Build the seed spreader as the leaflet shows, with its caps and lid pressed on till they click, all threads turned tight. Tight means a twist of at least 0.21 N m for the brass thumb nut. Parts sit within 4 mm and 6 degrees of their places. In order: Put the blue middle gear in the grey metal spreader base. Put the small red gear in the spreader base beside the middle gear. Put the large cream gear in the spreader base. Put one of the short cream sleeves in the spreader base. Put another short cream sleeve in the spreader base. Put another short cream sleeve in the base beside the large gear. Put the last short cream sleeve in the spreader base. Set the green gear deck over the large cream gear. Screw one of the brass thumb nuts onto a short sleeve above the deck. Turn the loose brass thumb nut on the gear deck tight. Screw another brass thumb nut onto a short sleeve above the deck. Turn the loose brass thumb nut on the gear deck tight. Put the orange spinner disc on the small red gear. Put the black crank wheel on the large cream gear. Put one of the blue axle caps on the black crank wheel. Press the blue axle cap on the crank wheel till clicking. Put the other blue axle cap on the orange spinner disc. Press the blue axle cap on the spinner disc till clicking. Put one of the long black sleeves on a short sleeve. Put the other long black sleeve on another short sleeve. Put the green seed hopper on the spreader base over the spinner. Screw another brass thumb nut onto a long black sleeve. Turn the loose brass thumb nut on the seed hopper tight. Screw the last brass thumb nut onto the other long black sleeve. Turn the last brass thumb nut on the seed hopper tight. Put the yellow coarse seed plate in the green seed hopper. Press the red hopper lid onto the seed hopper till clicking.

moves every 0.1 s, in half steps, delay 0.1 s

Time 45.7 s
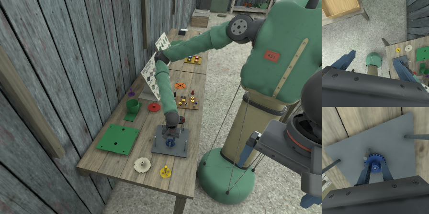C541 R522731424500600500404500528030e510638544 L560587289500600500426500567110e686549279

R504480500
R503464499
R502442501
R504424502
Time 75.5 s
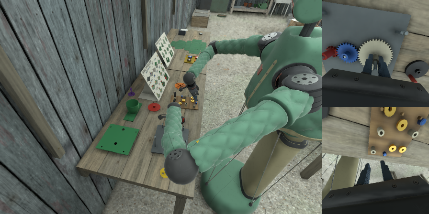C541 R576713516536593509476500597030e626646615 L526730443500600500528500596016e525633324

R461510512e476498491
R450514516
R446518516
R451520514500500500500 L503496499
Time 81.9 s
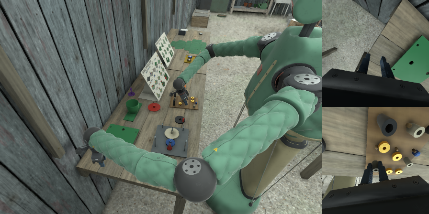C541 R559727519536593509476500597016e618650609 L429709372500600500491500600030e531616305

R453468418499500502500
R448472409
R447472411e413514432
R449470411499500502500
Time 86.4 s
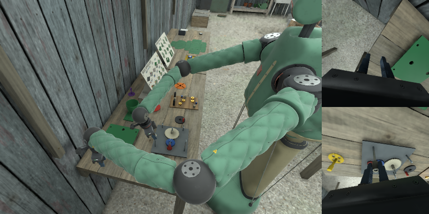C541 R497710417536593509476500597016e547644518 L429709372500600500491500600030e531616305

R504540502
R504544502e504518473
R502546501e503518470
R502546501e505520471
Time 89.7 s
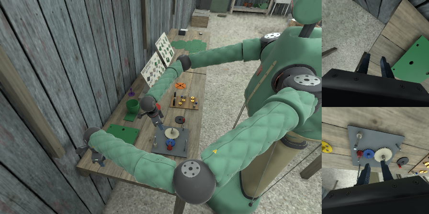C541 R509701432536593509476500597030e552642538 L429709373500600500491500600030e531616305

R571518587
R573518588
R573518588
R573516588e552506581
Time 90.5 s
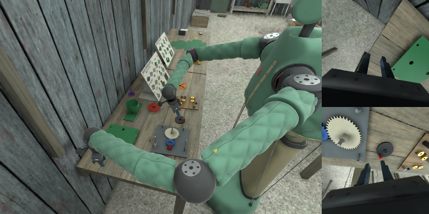C541 R539709469536593509476500597030e575646578 L429709372500600500491500600030e531616305

R570516589
R571516587
R571516587
R571516587
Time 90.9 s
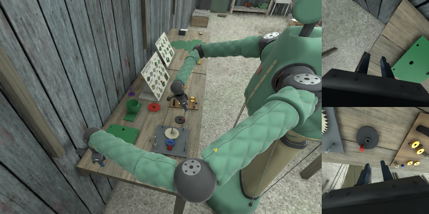C541 R554712488536593509476500597030e592645595 L429709372500600500491500600030e531616305

R569516586e579482562
R567516583e577480557
R558512572e569482546
R549516559
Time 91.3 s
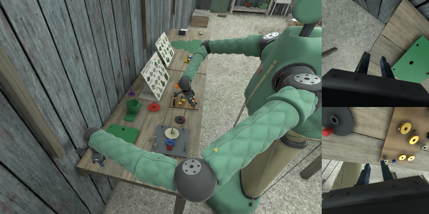C541 R568716506536593509476500597030e610641609 L429709372500600500491500600030e531616305

R534522541
R521526526
R508520511
R504512502
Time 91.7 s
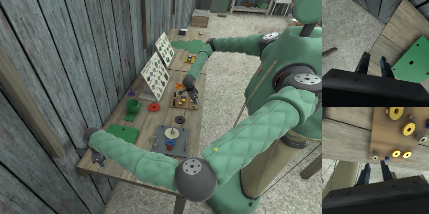C541 R576721515536593509476500597030e621640615 L429709372500600500491500600030e531616305

R502504501
hold
hold
R503510499
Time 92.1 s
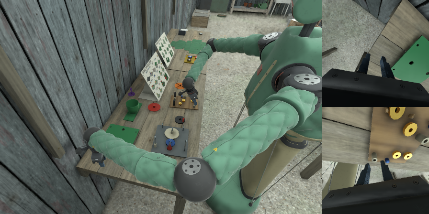C541 R576723516536593509476500597030e621641615 L429709372500600500491500600030e531616305

R502522501
R502530501
R502532501
R503528499
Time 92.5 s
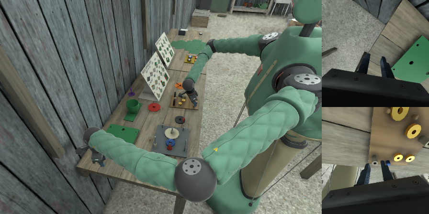C541 R576727515536593509476500597030e621643614 L429709372500600500491500600030e531616305

R502520501
R502510501
hold
R504498502
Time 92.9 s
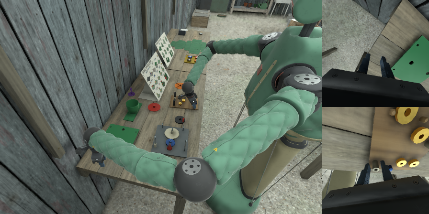C541 R576732515536593509476500597030e621645613 L429709372500600500491500600030e531616305

R504498502500500500470
R502498501
hold
hold
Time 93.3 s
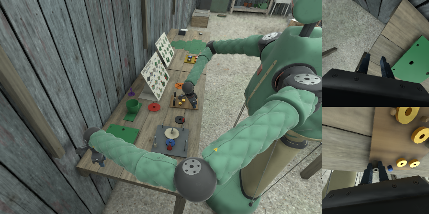C541 R576732515536593509476500597016e621645613 L429709372500600500491500600030e531616305

R502494501
R502482501
R500468496
R496458476e471490491
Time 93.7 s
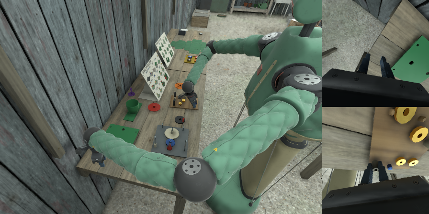C541 R576730515536593509476500597016e621645613 L429709372500600500491500600030e531616305

R489454453e450496478
R480458426
R473464407499500502500
R471468398
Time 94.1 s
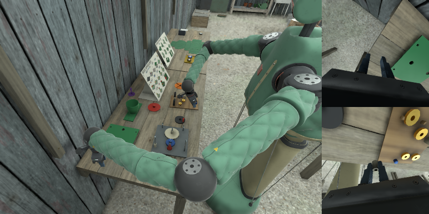C541 R572721503536593509476500597016e612644609 L429709372500600500491500600030e531616305

R473468398499500502500
R473468398e413518427
R473468398499500502500e413512423
R472470400
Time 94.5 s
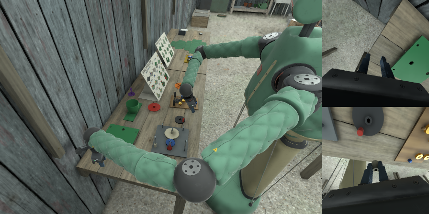C541 R566715481535593509476500597016e595649595 L429709372500600500491500600030e531616305

R473470398499500502500
R471470398
R472468400498500504500
R472468400
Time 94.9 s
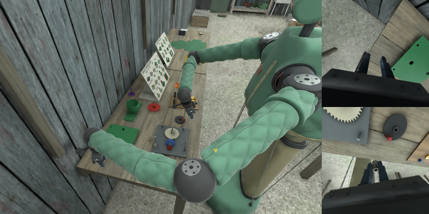C541 R559709459535593509476500597016e578652577 L429709372500600500491500600030e531616305

R473468398
R474470401e439496404
R473468398499500502500e431468403
R473468398e430448406
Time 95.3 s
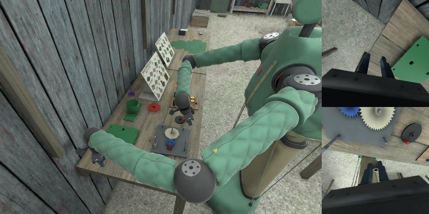C541 R553702438534594508476500597016e565653558 L429709372500600500491500600030e531616305

R472468400498500504500e441460405
R474472410e458484411
R480476422
R485484439
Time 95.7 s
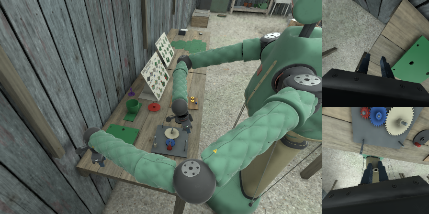C541 R547697417532594508476500597016e553645539 L429709372500600500491500600030e531616305

R488494455
R494506475
R500510491499500502500
R502508501
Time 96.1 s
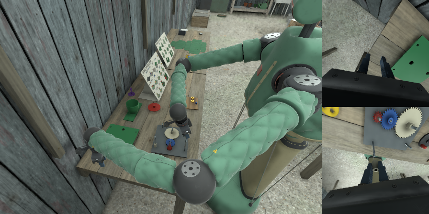C541 R544697408532594508476500597016e550645528 L429709372500600500491500600030e531616305

hold
hold
hold
R504508502
R504520502
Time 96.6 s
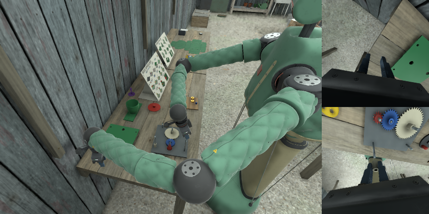C541 R544698408532595508476500597016e550645528 L429709372500600500491500600030e531616305

R504522502
R504520502
R504518502
R504518502
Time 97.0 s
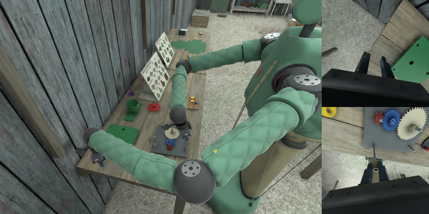C541 R545702408532595508476500597016e551648528 L429709372500600500491500600030e531616305

R502516501
R504516502
R504514502
R504512502
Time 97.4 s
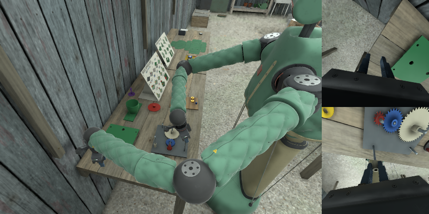C541 R544707408531595508476500597016e552650528 L429709372500600500491500600030e531616305

hold
hold
hold
R504502502501500494500
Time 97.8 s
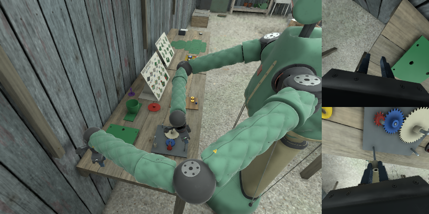C541 R544708408531595508476500597016e552650528 L429709372500600500491500600030e531616305

R502508501503500490500
R502520501
R502530501501500498500
R504538502e503514488
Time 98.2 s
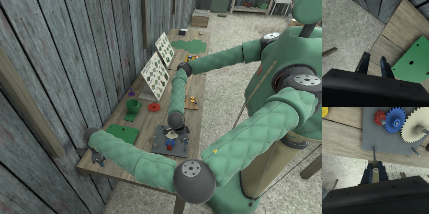C541 R544711408536593509476500597016e552652527 L429709372500600500491500600030e531616305

R504544502
R502546501
R502548501
R502546501
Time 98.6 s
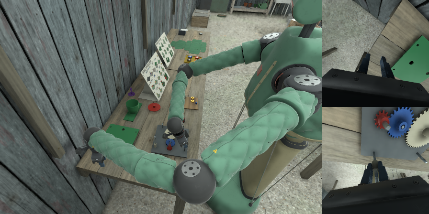C541 R544721408536593509476500597016e554656526 L429709372500600500491500600030e531616305

R502542501
R502530501
R502518501
R504508502
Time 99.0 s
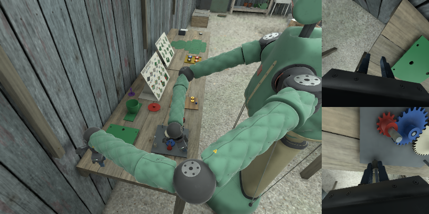C541 R544730408536593509476500597016e556660525 L429709372500600500491500600030e531616305

hold
hold
R502498501500500500514
hold
hold
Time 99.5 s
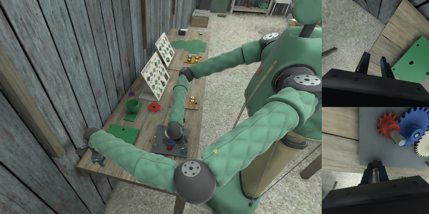C541 R544731408536593509476500597016e556661525 L429709372500600500491500600030e531616305

hold
R504494502
R504480502
R501460503
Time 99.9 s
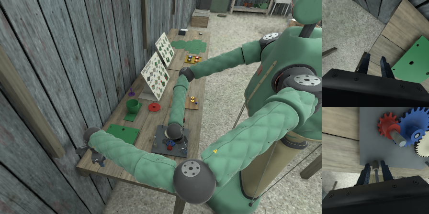C541 R544731408536593509476500597030e556661525 L429709372500600500491500600030e531616305

R501436503e485470499
R502418501e480462499
R503402499e480460499
R505402504e483462503
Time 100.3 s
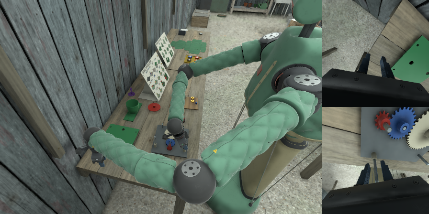C541 R544719409536593509476500597030e554655526 L429709372500600500491500600030e531616305

R507412528499500502500e490462526
R510430558500500504500
R512466586499500506500
R514494604497500505500
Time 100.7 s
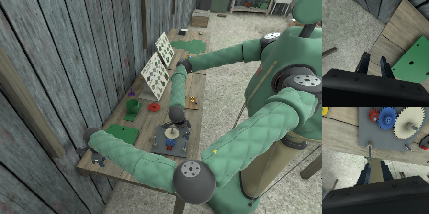C541 R545701414534594509476500597030e552647533 L429709372500600500491500600030e531616305

R516510614497500507500
R515514612498500508500
R516514610500500509500e548490598
R516516610498500508500e553486598
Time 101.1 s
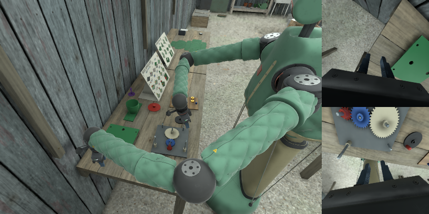C541 R548702437529596507476500597030e560645556 L429709373500600500491500600030e531616305

R517514612498500508500
R516514614498500508500
R515514612498500508500
R514516613498500508500
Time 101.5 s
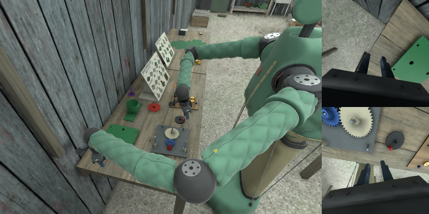C541 R551705460523597505476500597030e574642578 L429709372500600500491500600030e531616305

R516514610498500508500e577480584
R514514613498500508500e582474584
R514514609498500508500e584476576
R516514610498500508500e590480572
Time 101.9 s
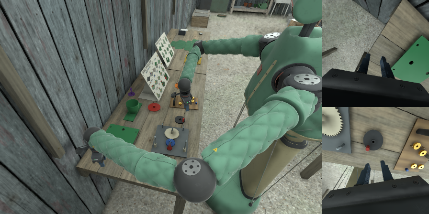C541 R554709485517599504476500597030e592638598 L429709372500600500491500600030e531616305

R517514612499500511500e595476570
R515514612498500508500
R515514612498500508500
R514514613498500508500
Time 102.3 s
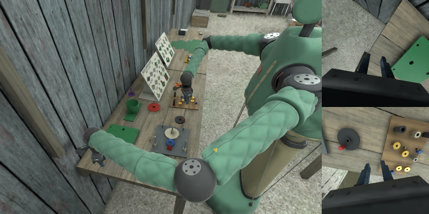C541 R557713508510599502476500597030e613633614 L429709372500600500491500600030e531616305

R515514612497500510500e596468546
R514514609497500510500
R513514602498500508500
R511512583499500506500
